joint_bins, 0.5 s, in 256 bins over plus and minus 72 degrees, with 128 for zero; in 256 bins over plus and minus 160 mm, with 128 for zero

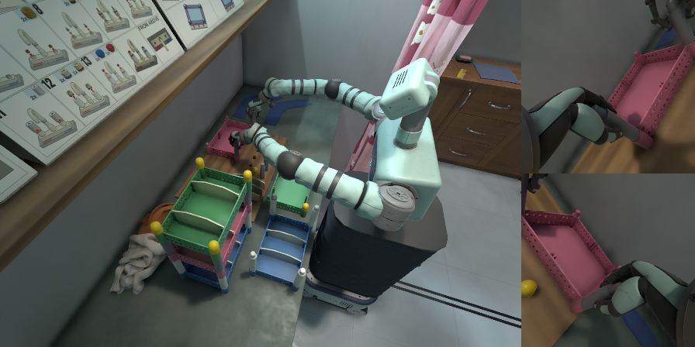R joints 72 60 -56 67 91 -62 30, 684 -332 120, 0 1 -100, 98 17 0, 20, tips 13 22 105, 20 54 105, 6 55 106. L joints 105 14 -102 51 75 -42 76, 688 -91 118, 20 -7 -98, -92 33 -21, 20, tips 12 -20 105, 20 -54 106, 5 -52 106. Torso joints 205. Base. Camera 325 708 935, 18 -62 -76, -95 -31 3

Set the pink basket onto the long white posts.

133 135 129 139 132 118 137 4 130 146 122 127 122 126 127 119 124 137 137 128 142 134 123 130 7 129 115 124 127 134 126 128 134 126 129 128 128 128
